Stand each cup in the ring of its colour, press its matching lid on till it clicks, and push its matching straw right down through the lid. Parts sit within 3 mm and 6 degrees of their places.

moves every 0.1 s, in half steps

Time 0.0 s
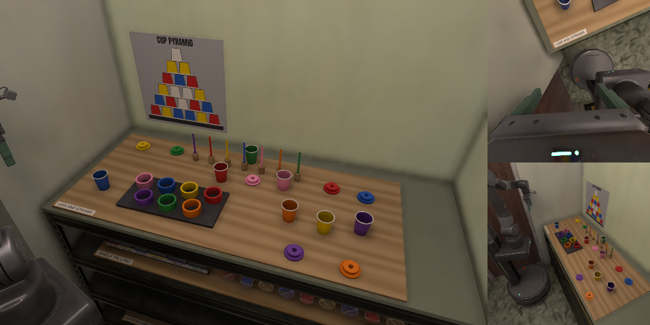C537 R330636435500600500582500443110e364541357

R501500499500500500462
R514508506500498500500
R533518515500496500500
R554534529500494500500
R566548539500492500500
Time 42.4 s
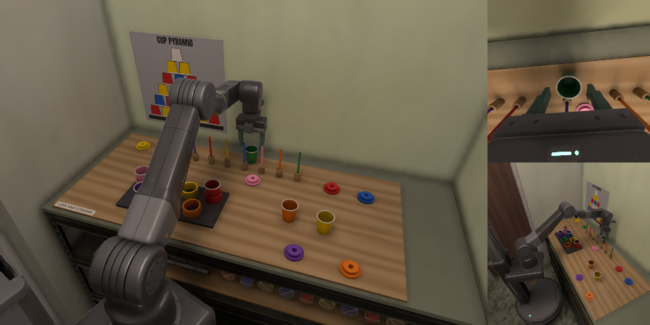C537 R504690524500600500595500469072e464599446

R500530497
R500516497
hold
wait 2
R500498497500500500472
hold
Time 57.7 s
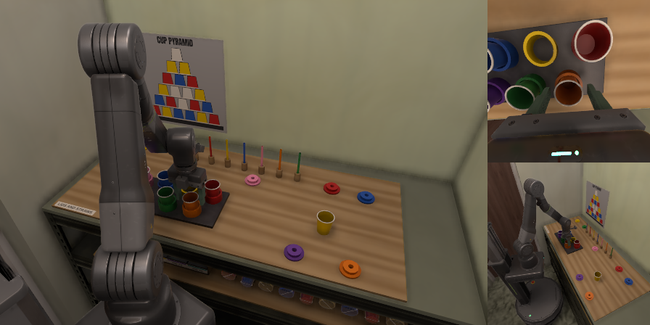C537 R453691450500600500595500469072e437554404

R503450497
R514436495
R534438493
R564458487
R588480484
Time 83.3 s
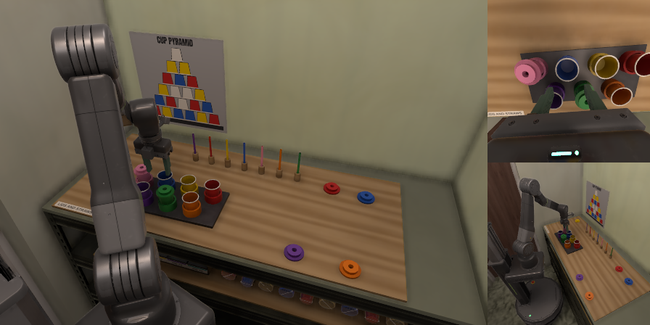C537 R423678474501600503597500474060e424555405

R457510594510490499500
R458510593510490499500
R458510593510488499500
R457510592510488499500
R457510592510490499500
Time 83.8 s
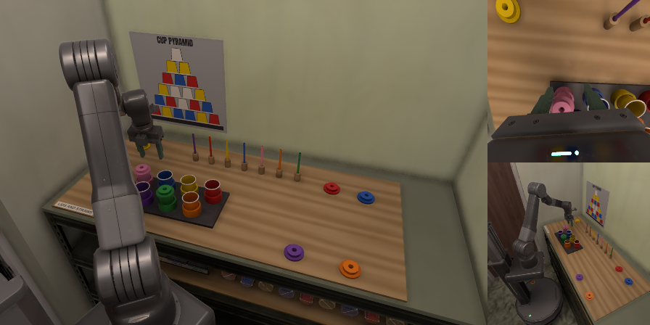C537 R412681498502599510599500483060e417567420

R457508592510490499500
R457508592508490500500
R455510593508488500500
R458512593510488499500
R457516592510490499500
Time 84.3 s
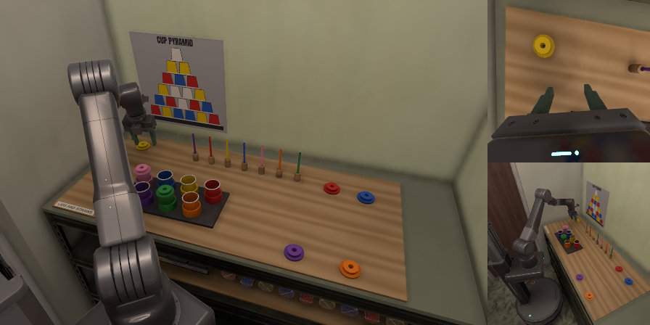C537 R399685527501598519600500495060e410583435

R458520590508490500500
R460528586508490500500
R461538579510490502500
R468550562
R480558543
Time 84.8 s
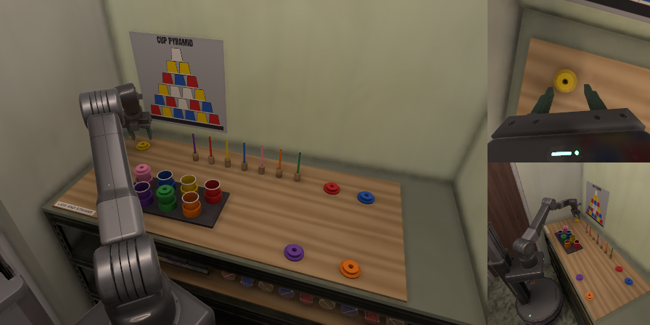C537 R389693548499597525600500503060e403608448

R489550521
R497536506
R500516497
R502504496
hold
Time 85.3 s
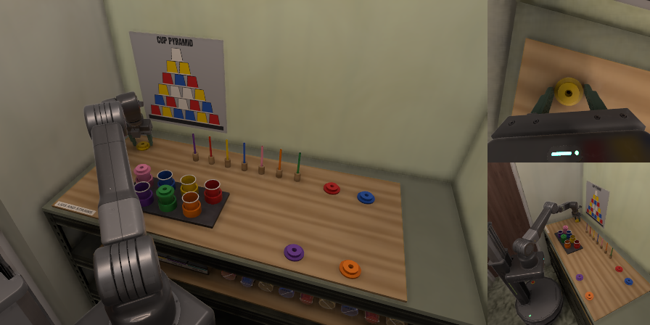C537 R387703552499597526600500503060e402617451

hold
R500498497501500499476
hold
hold
hold
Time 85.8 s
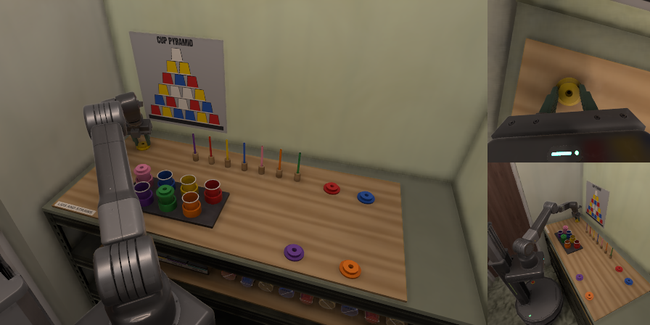C537 R387704552500597526600500503040e402617451

R501494499
R505474493
R511454485500500500495
R525444466500506500500
R542448445500514500500
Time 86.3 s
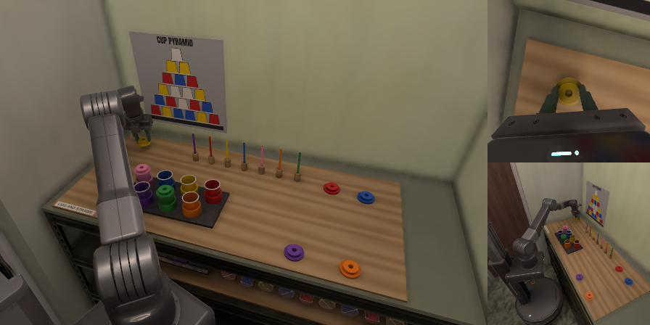C537 R391694548500597526600500500040e404607448

R554458429500522500500
R561470422500528500500
R564480419500530500500
R566482418499530501500
R563482418497530500500
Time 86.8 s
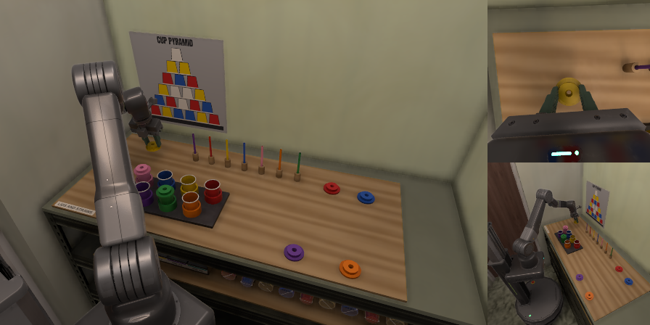C537 R408688526506596525596501473040e412583435

R563482418499530499500
R563482418500532500500
R564480416500532500500
R563482418499530499500
R563482418499530499500
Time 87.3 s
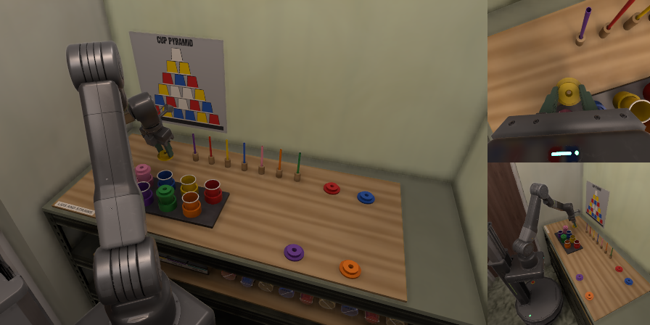C537 R425683504514597522584500446040e419568422

R564482419500530500500
R563482418500530500500
R563482418499530499500
R561484419500530500500
R560488423500526500500
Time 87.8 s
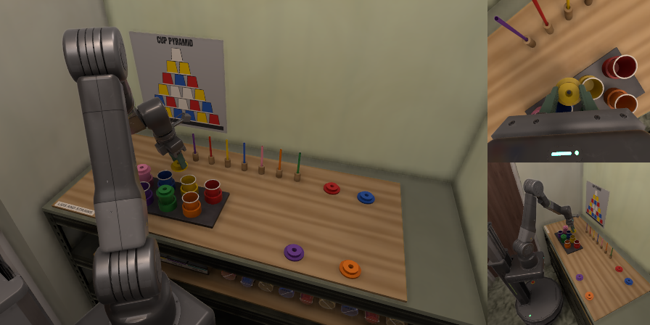C537 R442679482519596518566501425040e427557409

R552494430499522499500
R534506452
R519514474500504500500
R509512489
hold
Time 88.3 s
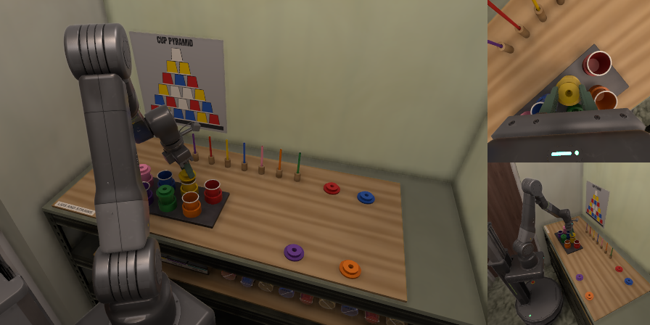C537 R449681473521596516560500420040e430554404

hold
hold
R501510499
R500522497
R500522497
R501514499
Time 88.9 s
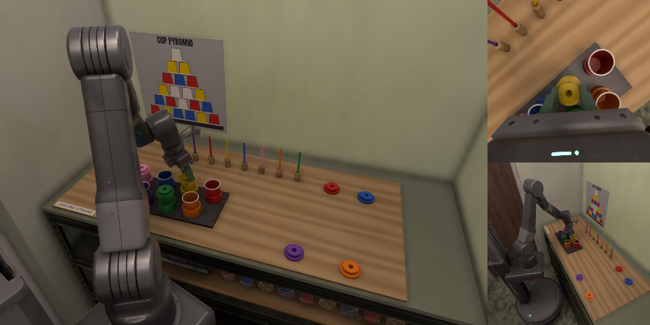C537 R449684473521596516560500420040e430556407

R501516499
R500520497
R500522497
R501528499
R501528499
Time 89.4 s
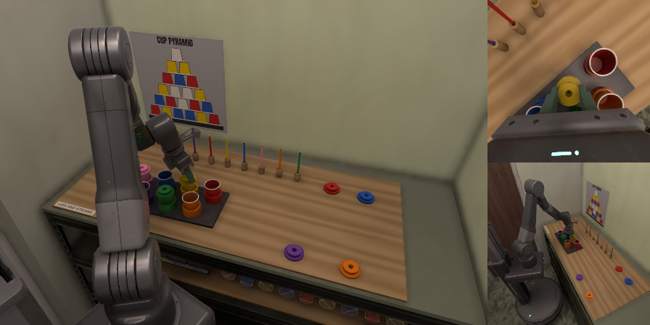C537 R449686473521596516560500420040e430557409

R501526499
R501510499
R501494499499500501520
R501492499
hold
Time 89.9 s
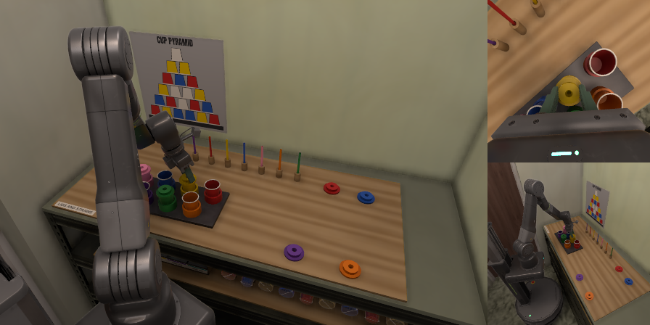C537 R449686473521596516560500420040e430556408

hold
hold
hold
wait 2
R503476497
R509454492
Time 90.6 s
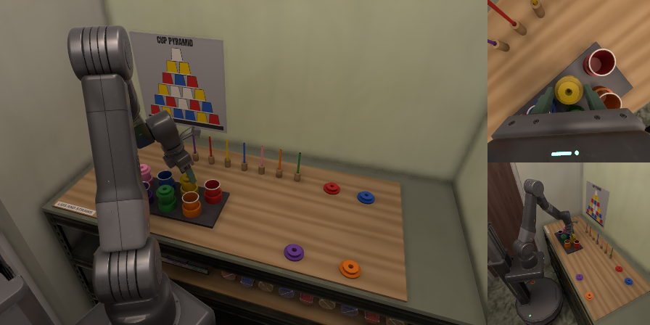C537 R449683473521597516560500420060e430555407

R532456473499496501500
R558472454497492503500
R576490444497486506500
R582502438495482507500
R583506434494482505500
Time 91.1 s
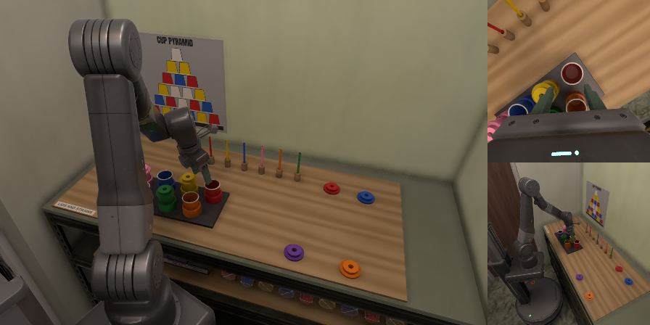C537 R462677463516597515566500425060e439550396

R583508434493482504500
R585508433493480504500
R586508434494480505500
R583510434493482504500
R583510434493482504500
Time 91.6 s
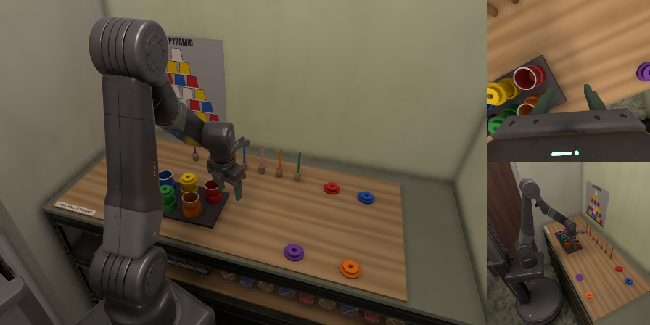C537 R488680443508599512580501439060e451548391

R583508434493480504500
R586508434493480501500
R586510434491480502500
R585512435491480502500
R583518434491482502500
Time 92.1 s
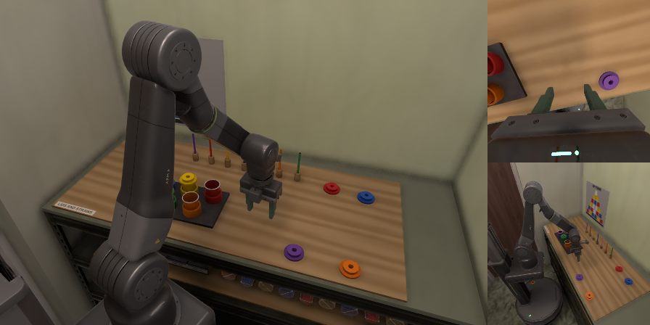C537 R509682427503600507589501454060e465551389

R582524435491482502500
R577536439493482501500
R572548445493484501500
R554562458494490500500
R537568472
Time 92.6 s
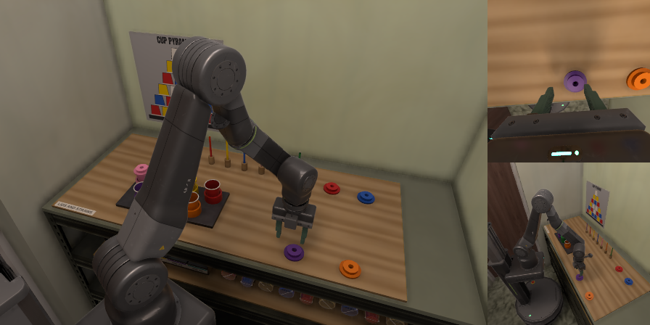C537 R531694410499600501595501469060e484559391

R518558487
R504542496
R499520499
hold
R497498500
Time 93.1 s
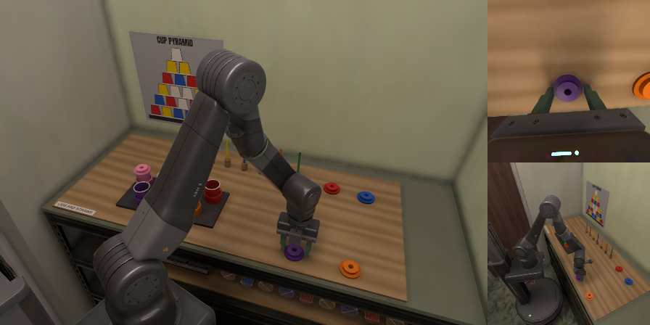C537 R534704408500600500595500469060e491564395

hold
hold
hold
R497498500
R496498501
hold
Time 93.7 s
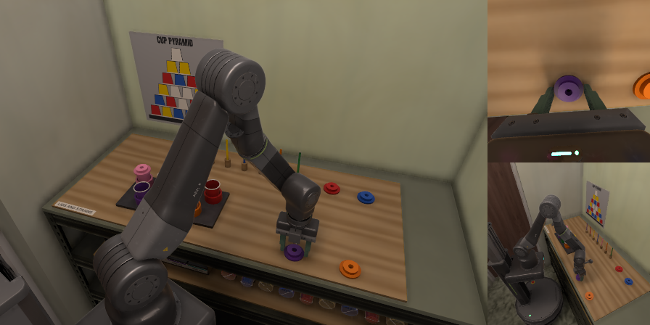C537 R534704409500600500595500469060e491564395

hold
hold
R499498499500500500477
hold
hold
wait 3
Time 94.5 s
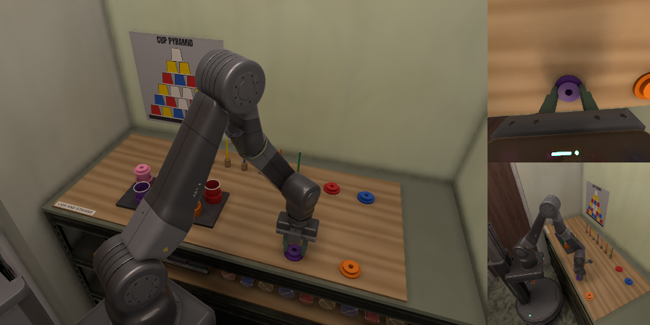C537 R534704409500600500595500469041e491564395

R493486501500500500494
R487462504
R470444512
R445442523
R422450534
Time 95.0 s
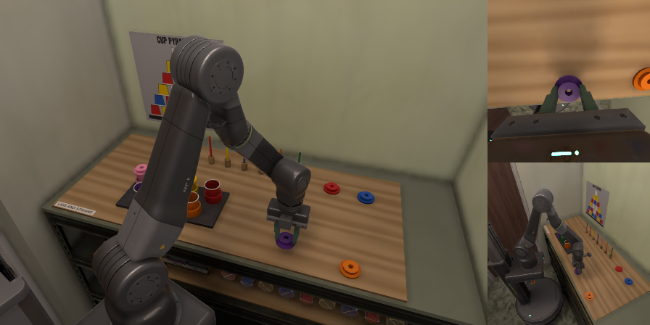C537 R527694412500600500595500469041e481557392

R408460539
R401470540
R398480543
R398484545
R398486545
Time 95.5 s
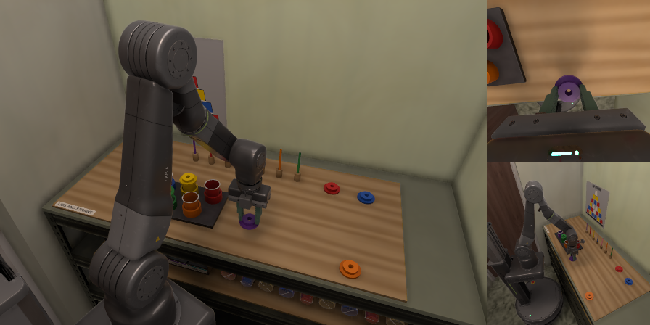C537 R498686425500600500595499469041e461550391

R396488544
R398490543
R399488544
R398488545
R398488545
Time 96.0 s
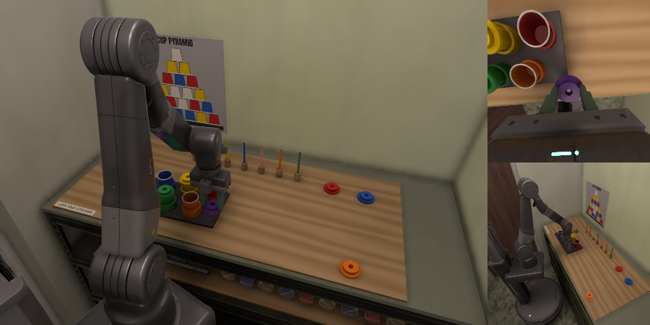C537 R470683437501600500595499469041e446548391

R398488545
R398488545
R398488545
R398488545
R398490545
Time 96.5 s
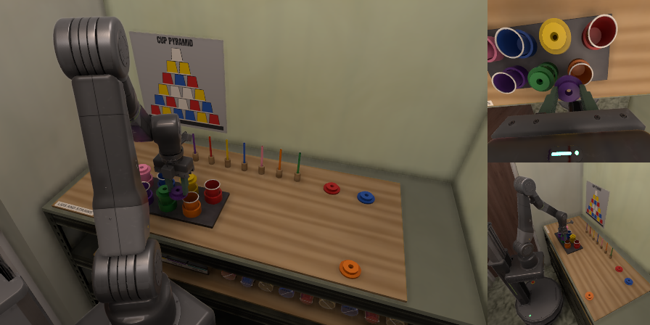C537 R442679449501600500595499469041e434548392

R398490545
R398492545
R402496544
R406502543
R424510535
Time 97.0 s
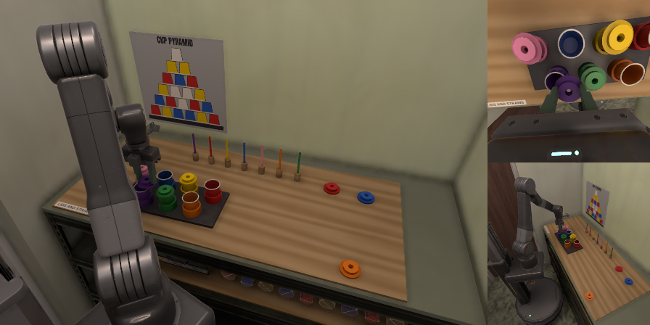C537 R415679461501600500595499469041e422552398

R450516522
R474514510
R491508502
hold
hold
hold
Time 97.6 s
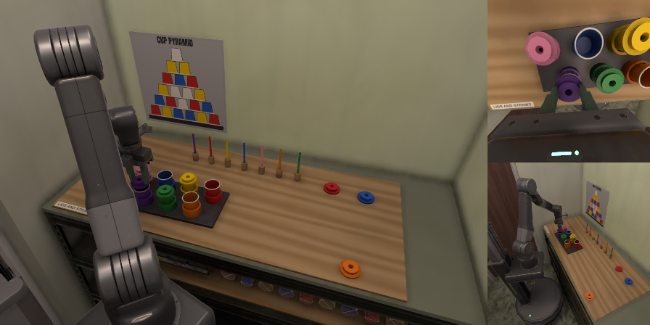C537 R410681464500600500595500469041e418554402

R501498499
hold
R504498499
hold
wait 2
R500510497
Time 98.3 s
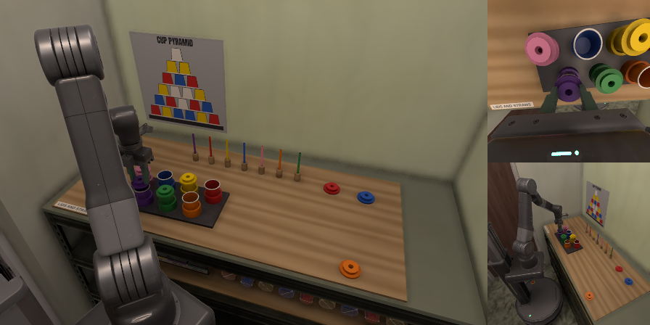C537 R410681464500600500595500469041e418554402

R502522496
R502522496
R501514499
R501514499
R501520499
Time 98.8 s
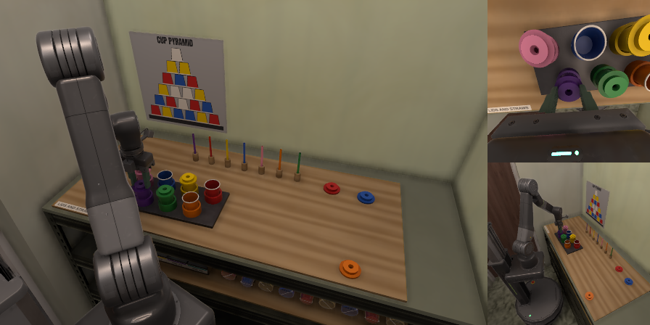C537 R410686463500600500595500469042e417556405

R500524497
R500528497
R501530499
R501526499
R501510499
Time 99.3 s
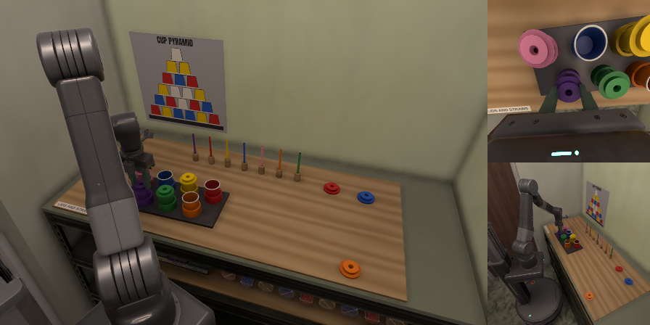C537 R410687464500600500595500469042e417557406

R500496497500500500518
R500492497
hold
hold
hold
hold
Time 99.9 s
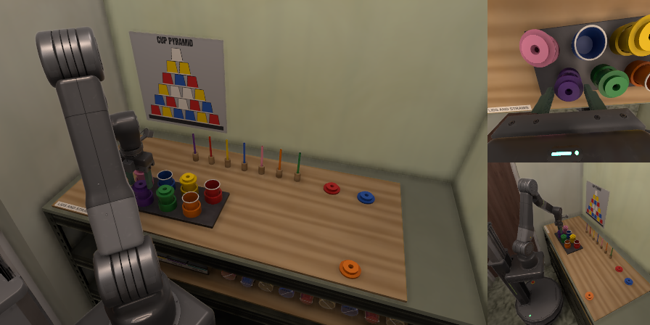C537 R410686463500600500595500469060e417556404

R504476499
R513456499
R541456503
R572472504
R595488508
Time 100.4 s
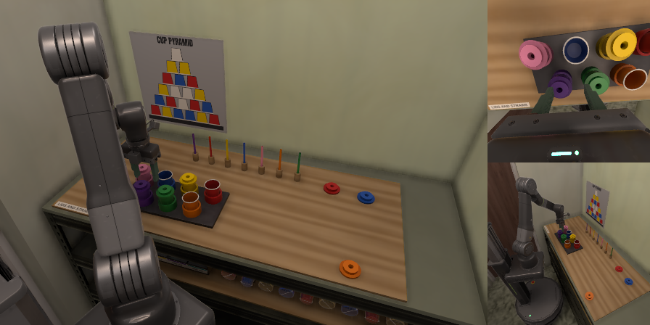C537 R418678464500600500595500469060e423552400

R603500508
R607506510
R607508510
R609508509
R609508509
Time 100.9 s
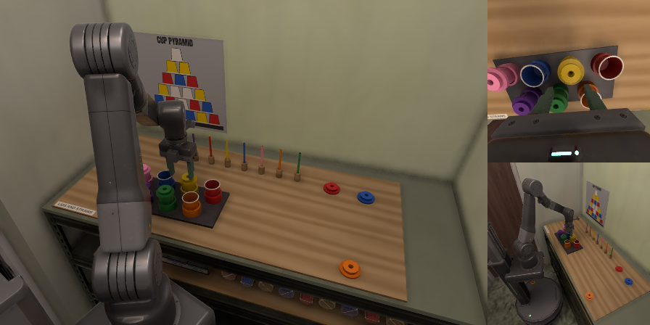C537 R444679467499600500595501469060e435554404

R607506510
R606506509
R606506509
R606508509
R606508509
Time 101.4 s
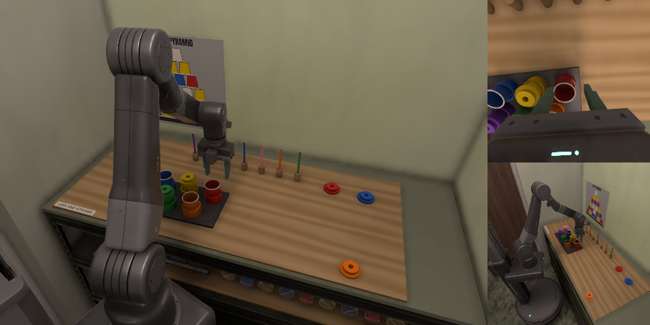C537 R477681470499600500595501469060e449558410

R606506509
R606506509
R606506509
R606506509
R606506509
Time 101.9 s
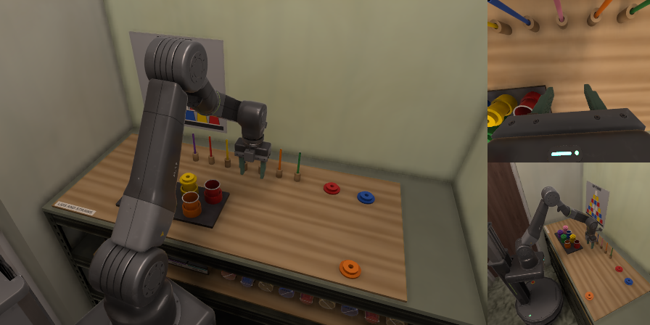C537 R507683473499600500595501469060e465565416

R606506509
R606508509
R606508509
R604506510
R604506510
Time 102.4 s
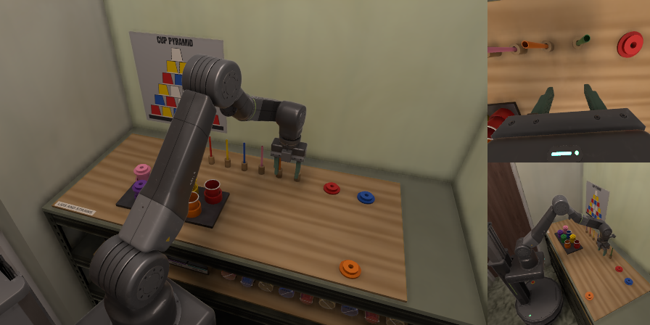C537 R536686476499600500595501469060e481576421

R606506509
R606508509
R603510508
R599518510
R592530508
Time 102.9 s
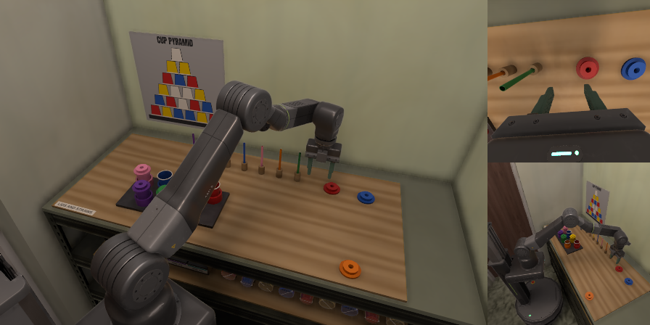C537 R565689479499600500595501469060e499595425

R571550506
R545564505
R521556502
R506540500
R499518499
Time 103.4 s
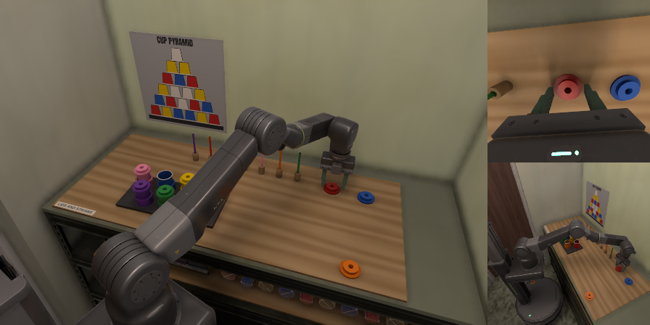C537 R577703480499600500595501469060e507612428

hold
R497498500
hold
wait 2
R496498498
hold
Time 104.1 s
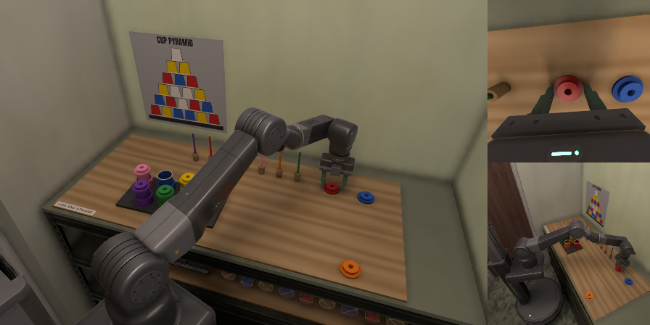C537 R577704480500600500595500469060e507612428

hold
R497498500
hold
hold
R499498499500500500477
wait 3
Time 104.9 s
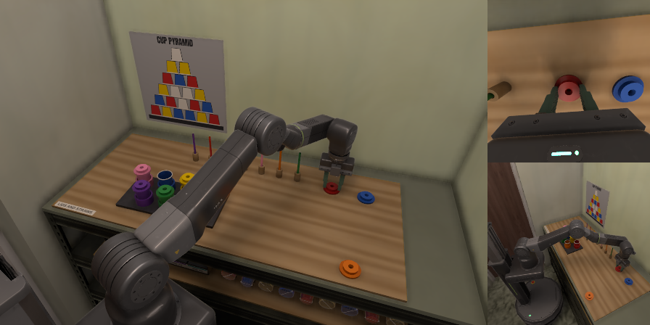C537 R576704480500600500595500469041e507612428

hold
hold
R493486498
R487462498
R469446496
R444442492
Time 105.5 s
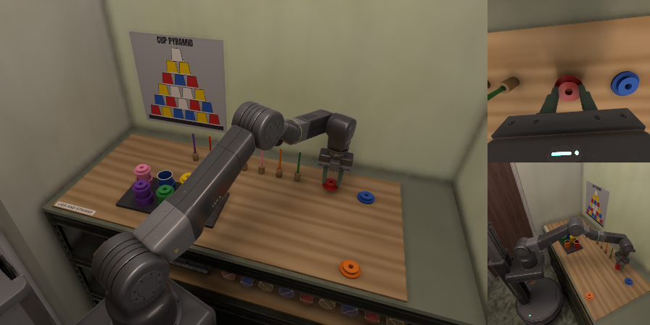C537 R573698480500600500595500469039e504605427

R420450490
R404460485
R396472484
R393480484
R393484484
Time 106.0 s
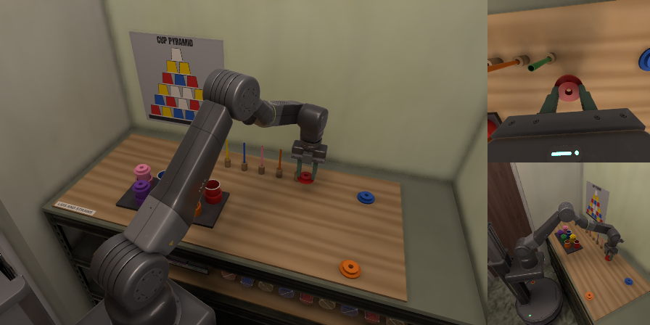C537 R551688477500600500595500469039e488582422

R393486484
R392490486
R392490486
R393490484
R393490484
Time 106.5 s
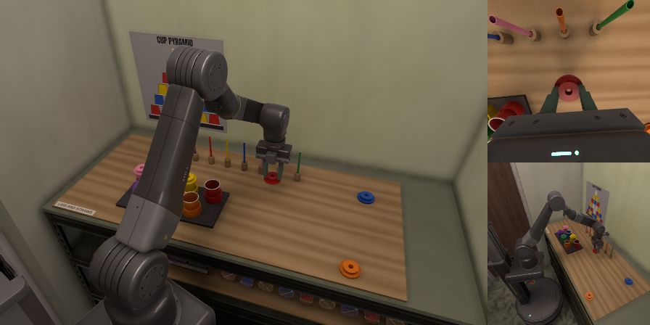C537 R518685472500600500595500469039e471568417

R393490484
R393488484
R393488484
R394490486
R397492486
